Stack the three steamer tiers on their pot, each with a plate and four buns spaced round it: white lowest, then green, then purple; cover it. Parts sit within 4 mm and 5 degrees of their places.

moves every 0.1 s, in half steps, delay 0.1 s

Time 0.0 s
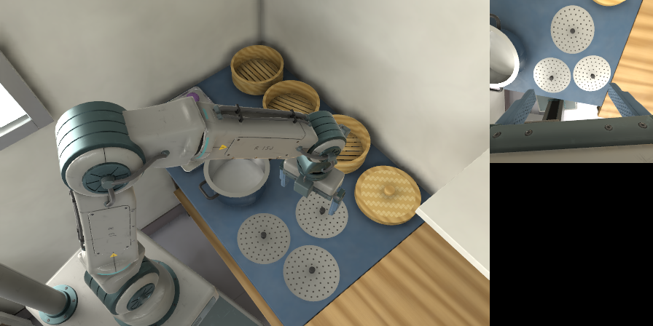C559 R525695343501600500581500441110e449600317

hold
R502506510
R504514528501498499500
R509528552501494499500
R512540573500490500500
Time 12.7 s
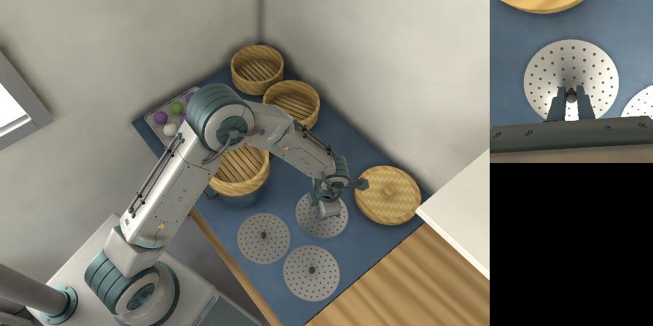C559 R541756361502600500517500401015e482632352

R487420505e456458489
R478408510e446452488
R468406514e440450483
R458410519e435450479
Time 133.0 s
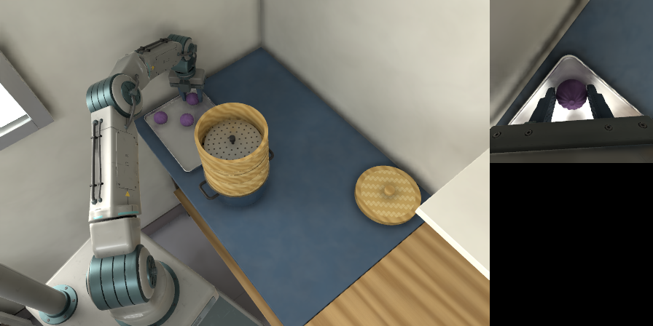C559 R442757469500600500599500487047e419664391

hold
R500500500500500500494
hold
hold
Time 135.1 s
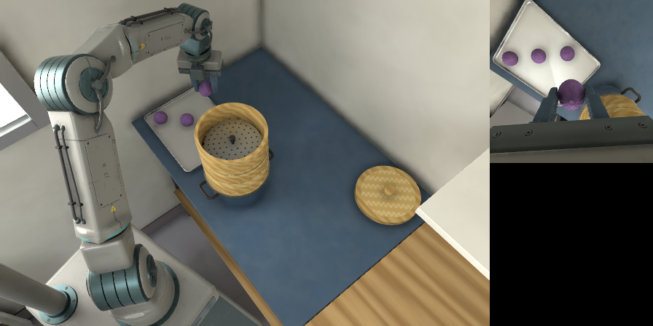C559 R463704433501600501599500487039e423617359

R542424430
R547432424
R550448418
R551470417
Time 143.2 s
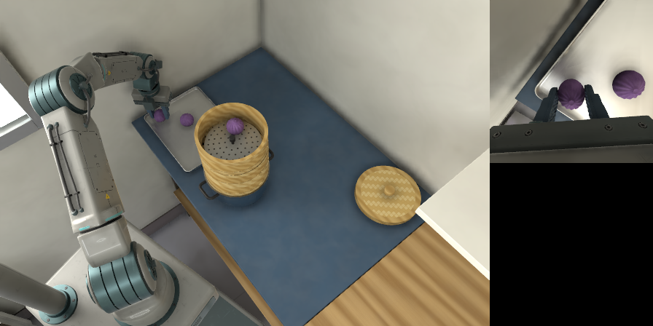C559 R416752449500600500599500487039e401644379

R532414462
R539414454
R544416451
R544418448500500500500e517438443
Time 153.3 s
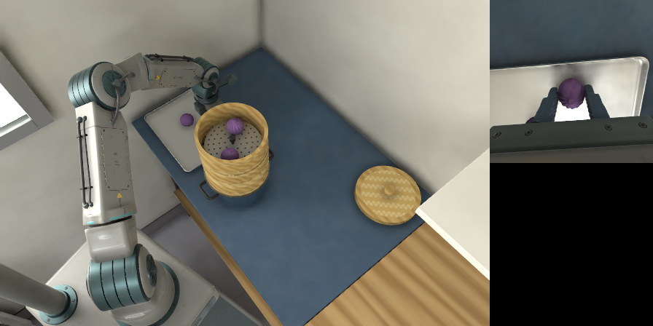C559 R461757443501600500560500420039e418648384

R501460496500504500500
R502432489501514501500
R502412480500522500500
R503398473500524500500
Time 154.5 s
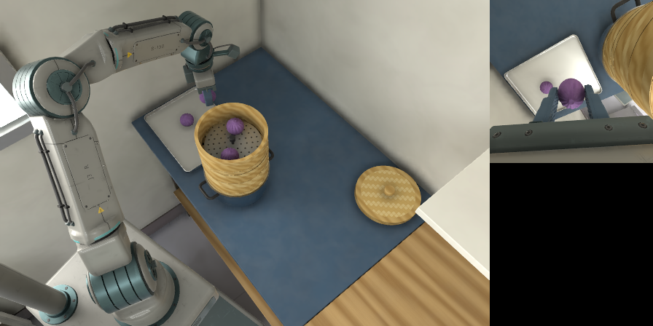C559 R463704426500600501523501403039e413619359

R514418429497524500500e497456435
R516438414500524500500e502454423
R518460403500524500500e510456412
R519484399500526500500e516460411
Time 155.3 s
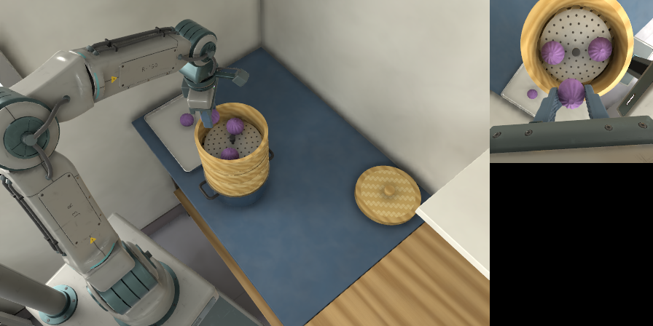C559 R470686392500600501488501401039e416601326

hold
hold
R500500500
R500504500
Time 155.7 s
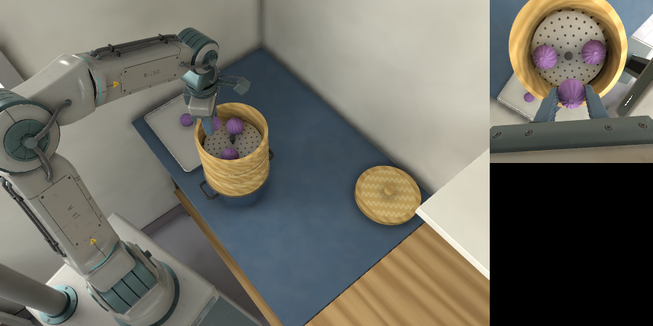C559 R470688390500600500487500401039e417601326

R500520500
R499538501
R499558501
R500568500
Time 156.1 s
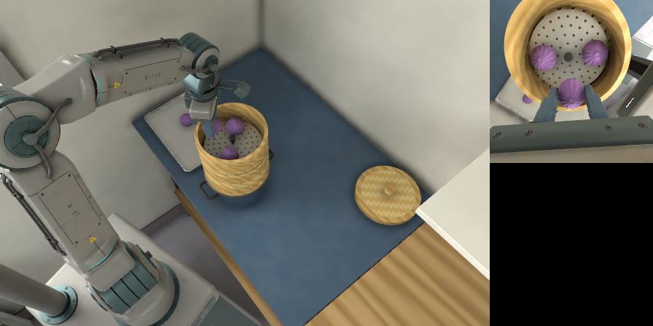C559 R470692390500600500487500401039e416602328

R501558499
R501540499
R500520500
R500508500501500499515
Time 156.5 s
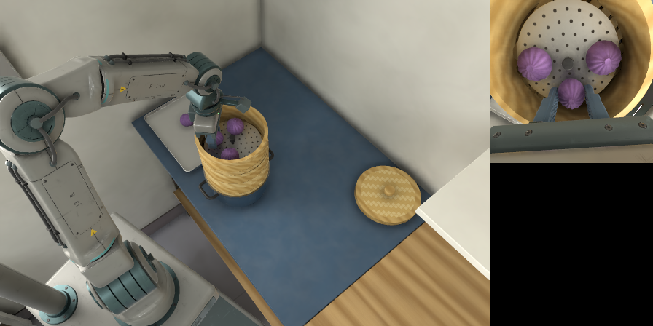C559 R470704390500600500487500401039e415604335

R500502500
hold
hold
hold
hold
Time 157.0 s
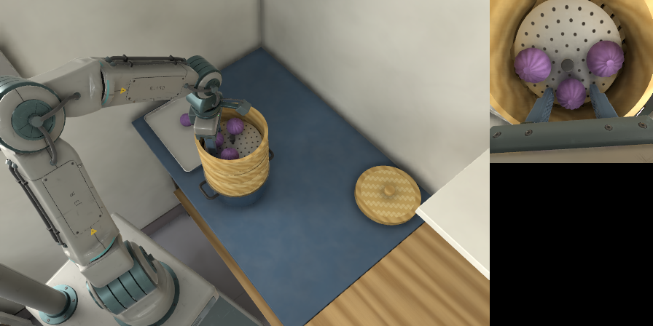C559 R470705390501600501487501401054e415604336

R500478500
R500454500
R499426499e504486460
R497408503
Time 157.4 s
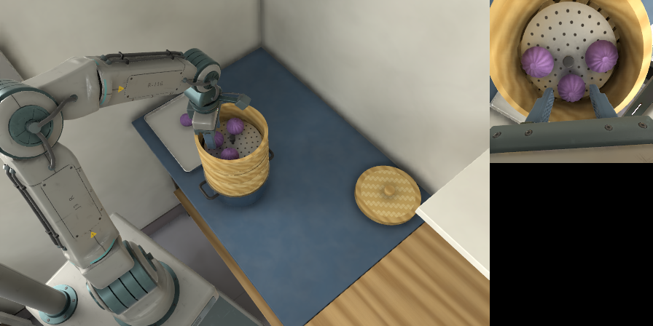C559 R470699390501600501487501401054e415603332

R491400516
R483404531
R467436557
R456476579
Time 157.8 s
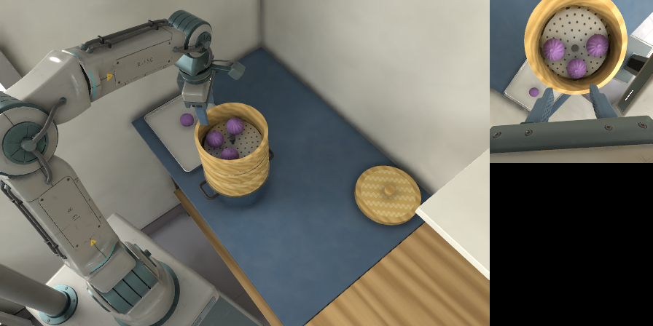C559 R467678394501600501487501401054e416601325

R453520584499500501500
R457552577
R463574567e465542574
R466584561e469544569
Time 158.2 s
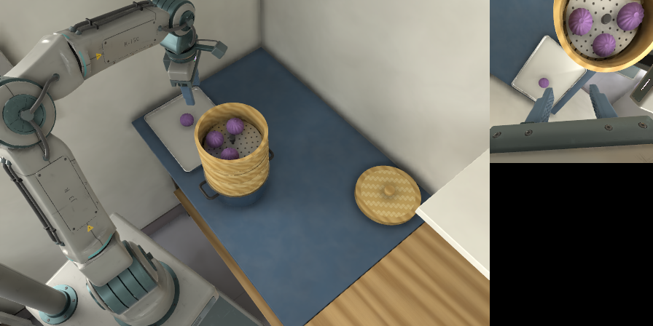C559 R458684411500600500487500401054e409607339

R470590557e475544563
R473592551e480544560
R474592549e483548557
R473592551e484550556
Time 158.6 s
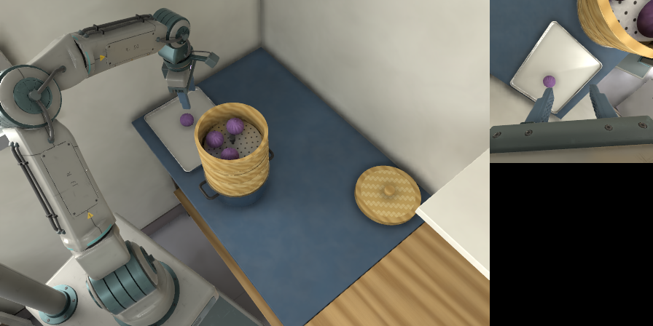C559 R451703423500600500487500401054e403617353

R473590551e486554554
R471590549e487556553
R473590551e488558552
R474590549e491562551
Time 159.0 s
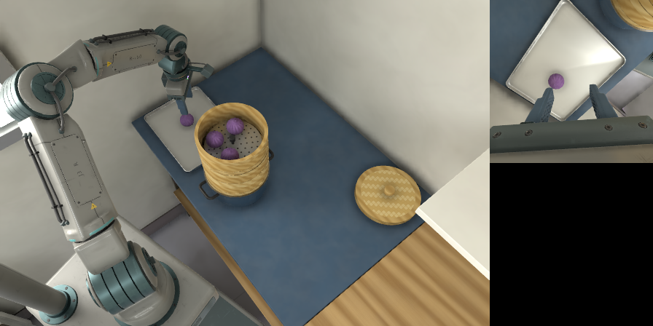C559 R445723435500600500487500401054e400629366

R475586548
R475578542
R482558532
R490538520
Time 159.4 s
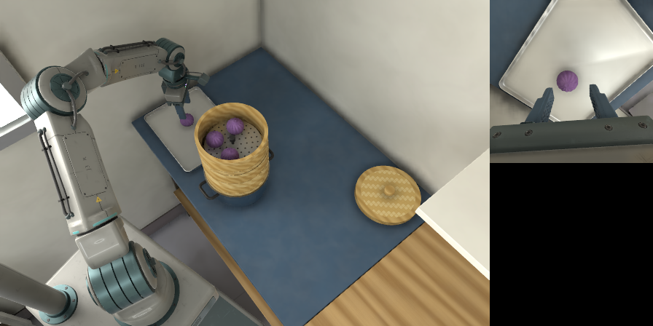C559 R439741445500600500487500401054e399642376

R493516510
hold
hold
R501500499
hold
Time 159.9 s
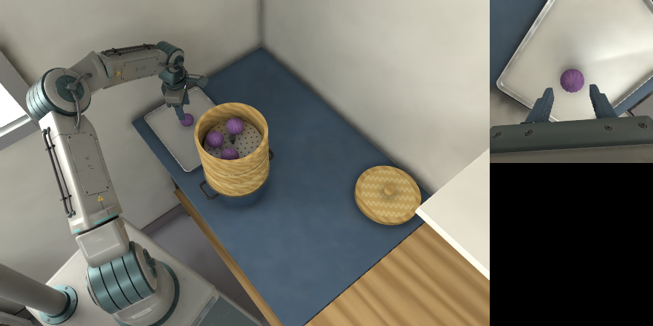C559 R438744446500600500487500401054e399646379

hold
R500512500
R500526500
R500542497
R500548497
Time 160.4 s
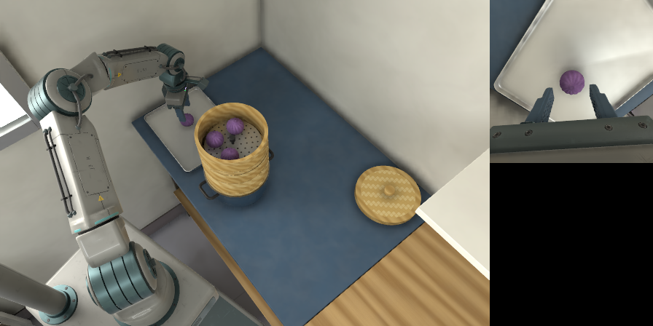C559 R438747447500600501487501401054e399647379

R501542499
R500528500500502500493
R500516500
R500508500
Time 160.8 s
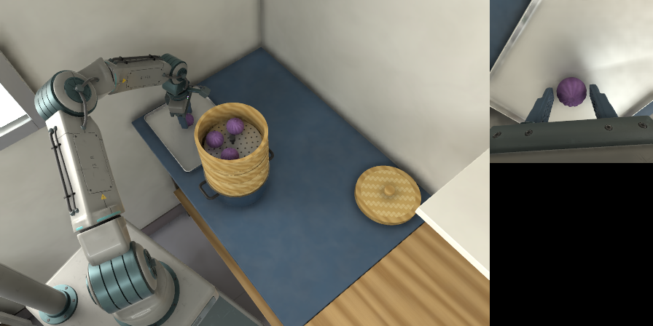C559 R438756446500600500486500401047e399652382

hold
hold
R500498500500498500496
hold
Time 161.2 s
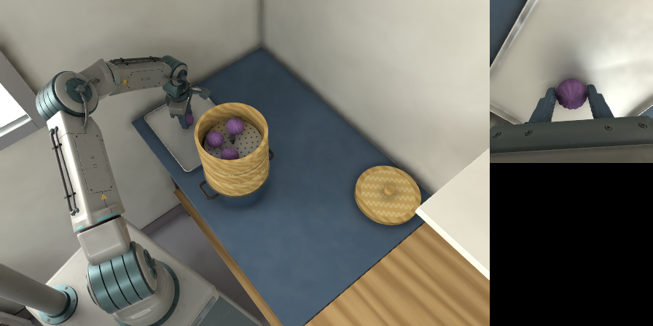C559 R438757446500600500486500401047e400652382

R500500500500500500500
R501500499500502500494
hold
hold
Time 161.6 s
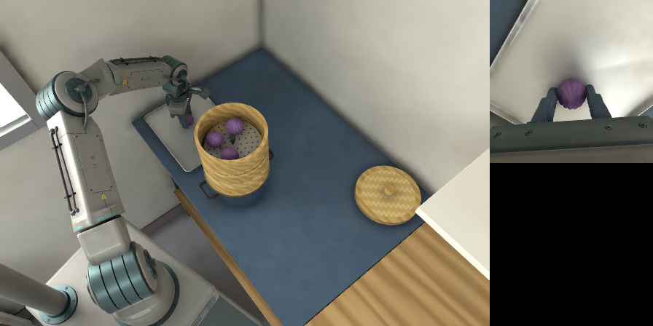C559 R438757446500600500486500401042e400652382

hold
hold
R501482499e493494493
R503462497
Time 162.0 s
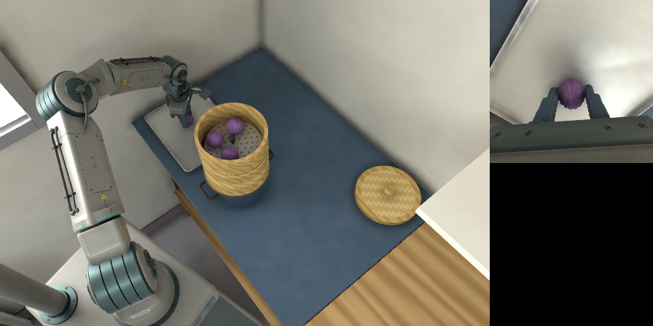C559 R438757446500600500486500401039e400652382

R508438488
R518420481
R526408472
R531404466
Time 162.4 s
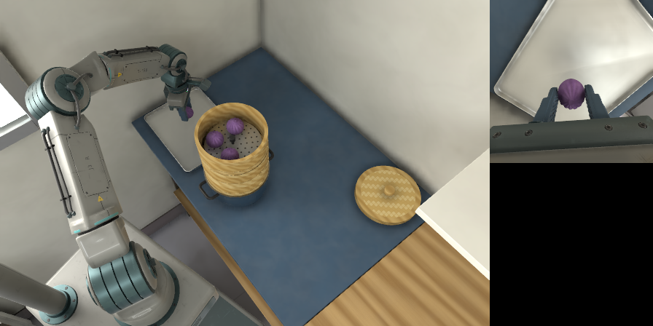C559 R441742443500600501486501401039e399645378

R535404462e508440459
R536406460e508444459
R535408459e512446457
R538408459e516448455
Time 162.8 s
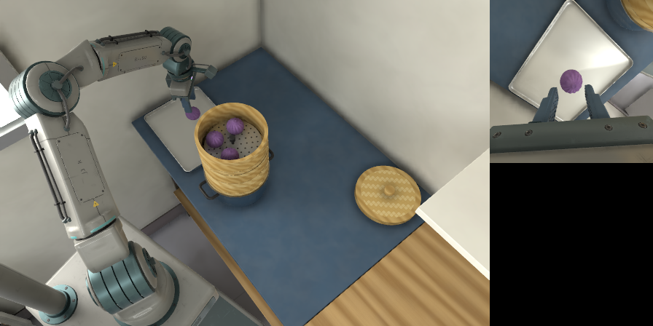C559 R448722435500600501486501401038e401631369

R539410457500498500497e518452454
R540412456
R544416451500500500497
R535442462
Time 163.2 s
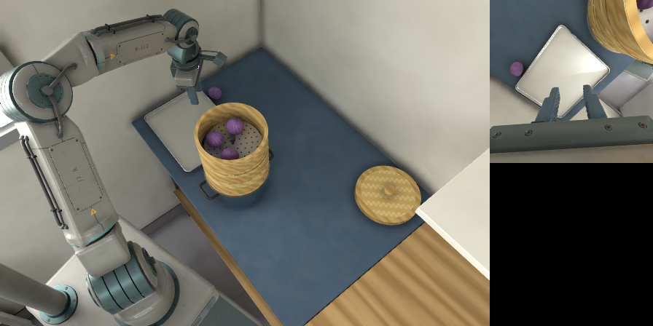C559 R457702425500600501487501401032e405620359

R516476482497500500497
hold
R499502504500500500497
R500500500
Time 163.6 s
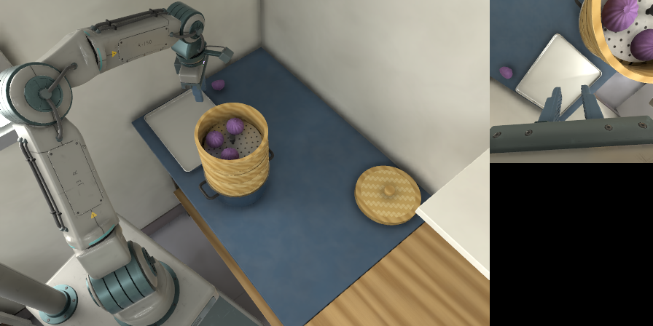C559 R460697422500600500487500401026e408616354

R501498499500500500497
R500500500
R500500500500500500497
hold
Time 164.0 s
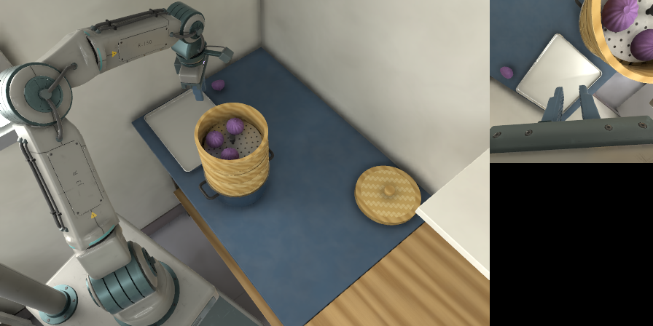C559 R460697422500600500487500401020e408616354

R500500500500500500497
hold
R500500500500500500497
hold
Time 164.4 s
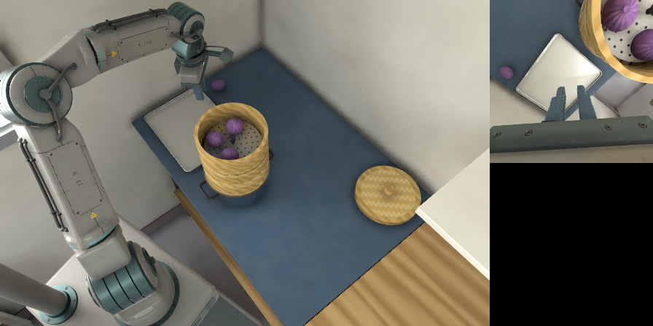C559 R460697422500600500487500401014e408616354

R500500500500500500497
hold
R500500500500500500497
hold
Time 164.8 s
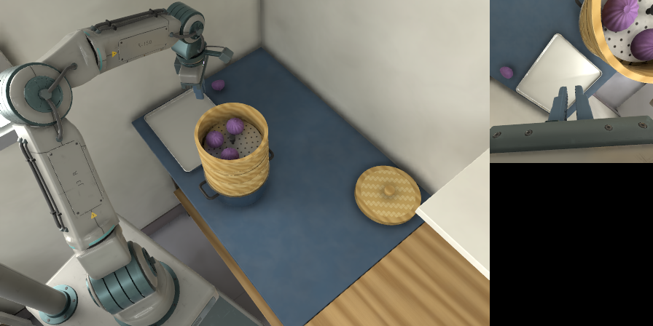C559 R460697422500600500487500401006e408616354

R501500499500500500497
hold
R500502503500498500540
R502510513500492500540
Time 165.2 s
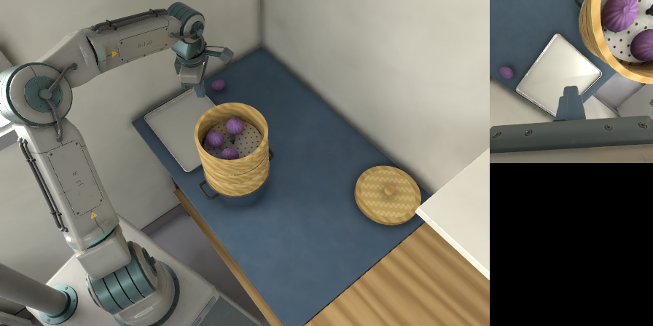C559 R461697422500600500487500401000e408616354

R502518521500484497539
R503520527498474493500
R504520528500468492500
R504524531502466491500
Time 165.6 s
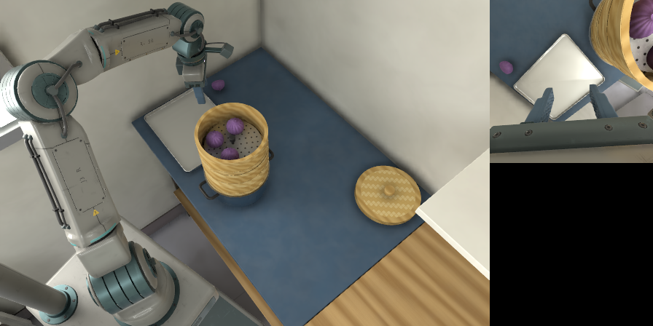C559 R461700426504600500502500400054e408619358

R506526532502464491500
R504526534502464491500
R503526535502464491500
R505528537502464491500
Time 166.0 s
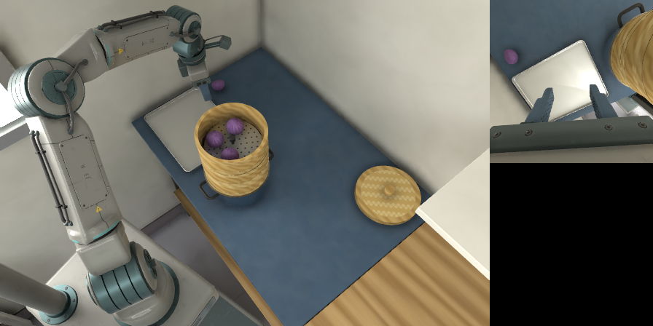C559 R462706434509599503528501404054e409622362

R505526537502464491500
R503526535504464493500
R503526535504464493500e504516517
R505526537505466494500e505516518
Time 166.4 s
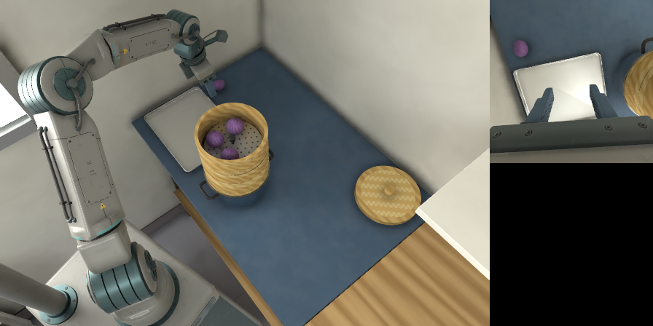C559 R463712442514599509553500415054e411625366

R503526538505466494500
R503526535505464494500
R503526535505464494500
R502526537507464495500
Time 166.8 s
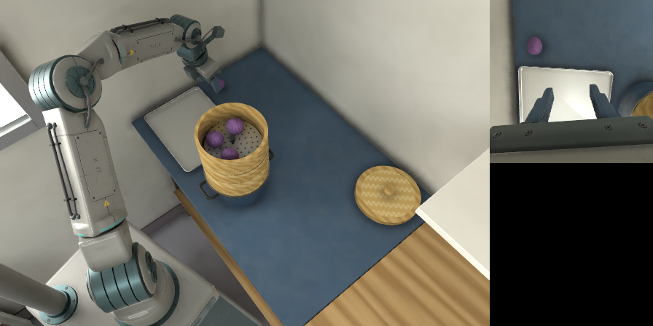C559 R463718450515598516574500432054e413628369

R502528537507464495500
R503526535507464495500
R502526537508466497500
R500526538508466497500
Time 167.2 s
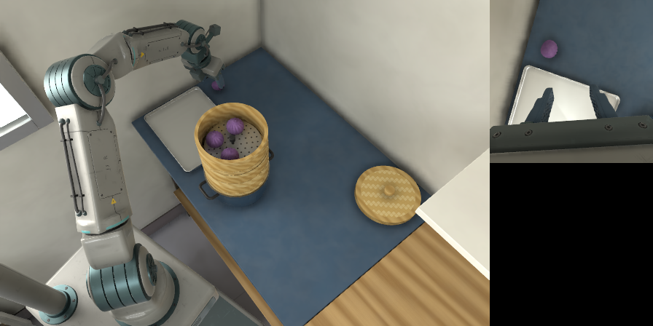C559 R464723458513596524589499455054e418631372

R500526535508464497500
R500526535510464498500
R500524535510464498500
R500526535508464500500
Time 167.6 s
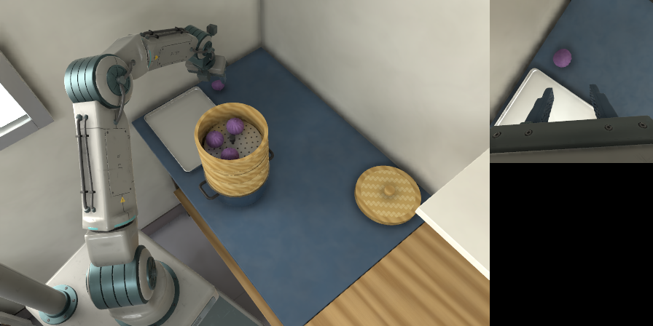C559 R464729466507594533598500480054e425633375

R499526537508464500500
R499526537508464500500e540528518
R497524536508464500500
R497526533509466502500
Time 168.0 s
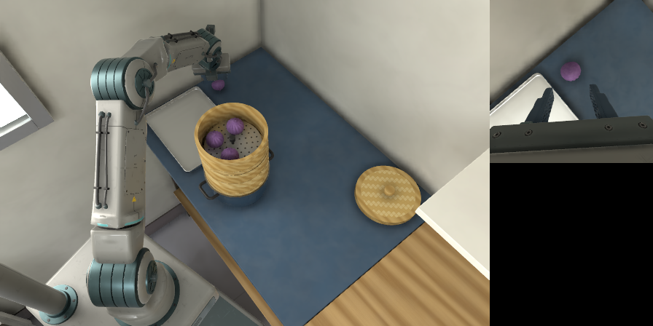C559 R463735474498592540600499507054e435638379

R498522528509466502500
R498518526509464502500
R495516523509468502500
R500516521506478503500
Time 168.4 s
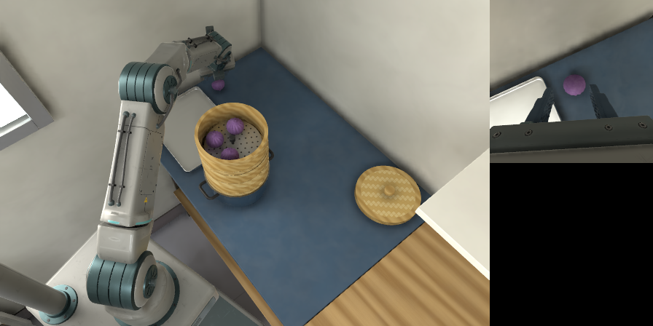C559 R463739480486589543595499532054e445645382

R501514517501488501500
hold
hold
hold
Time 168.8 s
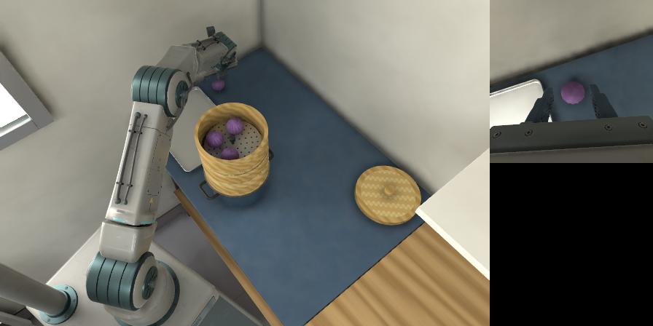C559 R463742483482588543592499540054e449650383

hold
R499514501501500501500
R500528503
R501542501
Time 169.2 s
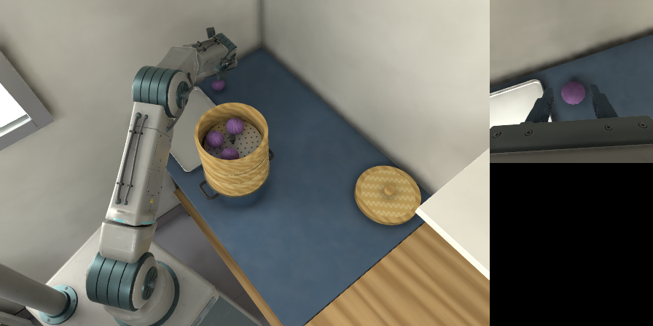C559 R463744483481588544592500540054e449650384

R501548501
R501540501
R501528501500500500493
R500516500
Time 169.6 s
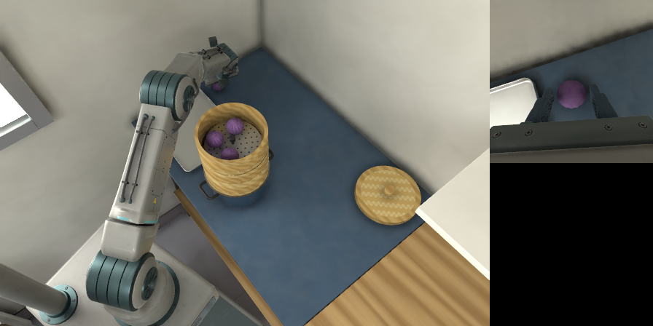C559 R463752484481588544592500540054e451656386

hold
R499502499
R499500499500500500496
hold
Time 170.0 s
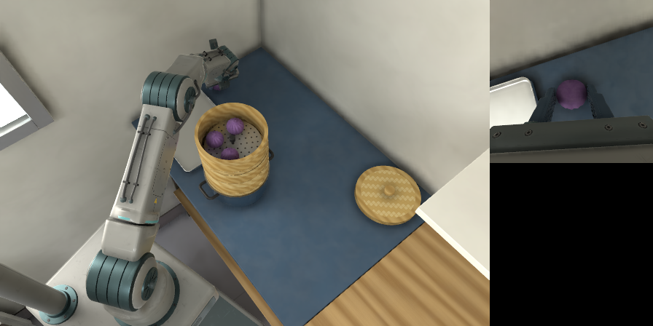C559 R463754483481588543592500540045e452657386

R500500500500500500494
hold
hold
hold
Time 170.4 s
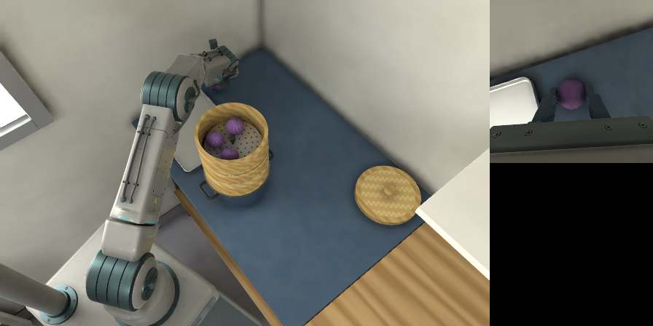C559 R463754483481588543592500540040e452657386

hold
R500492497496494496500
R498484493490488493500
R498482487484482491500
R499486483480476490500
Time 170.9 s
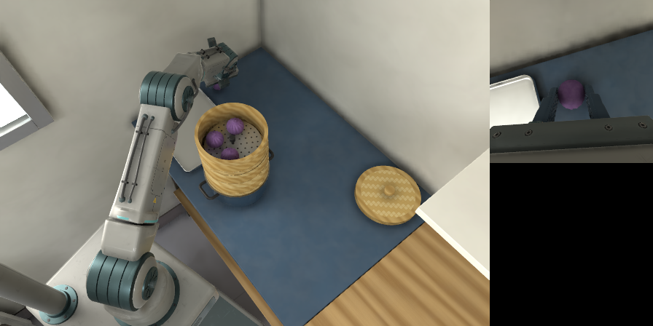C559 R463753483482590539590499544039e450657386

R498488479477474487500
R497490473478474485500
R496492469479474484500
R497494465479474484500
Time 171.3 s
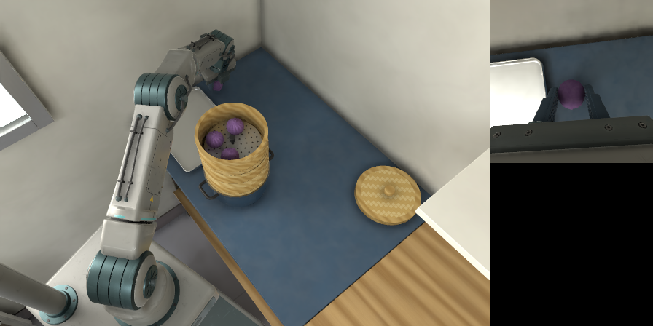C559 R462750478485596522580499560039e446659388

R495494463481474482500
R495496461481474480500
R495498461481474480500
R497500462483474480500e460490502
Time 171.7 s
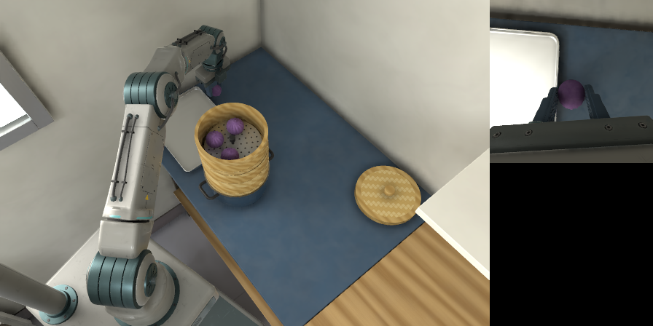C559 R461749470496600505567499574039e440658389

R497498462483474480500e456486498
R497496462485474478500e455484496
R498498463486474477500
R498500466488474475500
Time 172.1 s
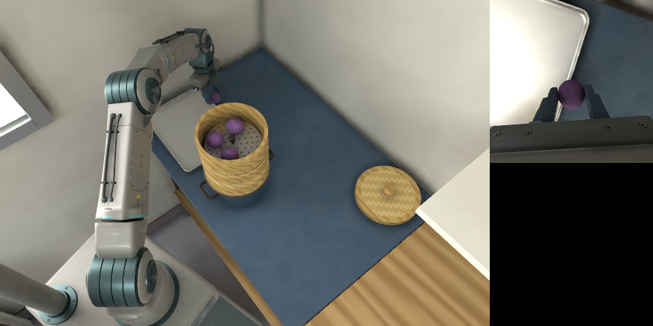C559 R461749462512599494551499586039e432655388

R498498466489474476500
R497496465490474475500
R497496465490474475500
R497496468493474475500
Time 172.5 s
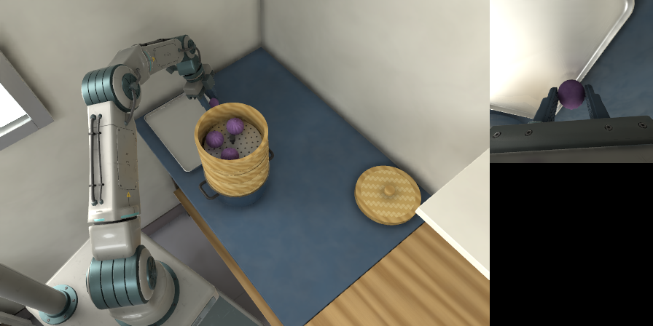C559 R460749454531594490533499594039e421651386

R500498467493474475500
R500496467495474473500
R499496469496474472500
R496498472497474473500
